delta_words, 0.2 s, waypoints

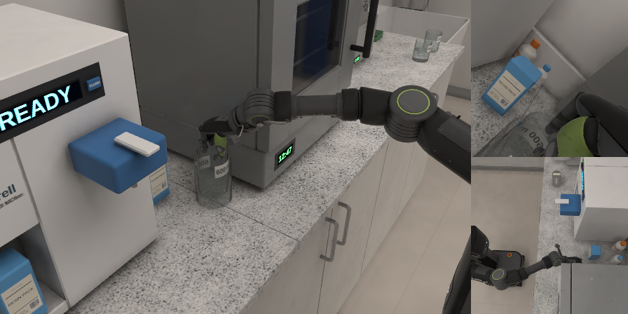R -69 606 929, -14 98 11, -77 -17 61, 14, tips 19 29 111, 18 69 113, 6 50 71, -12 46 64, -26 44 58. Camera 747, -1 56 83, 100 1 0

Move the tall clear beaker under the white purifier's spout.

R right 2 up 83 near 2 tipaway 0 open 59t497465498i499552483m500500499r500500500l500500500
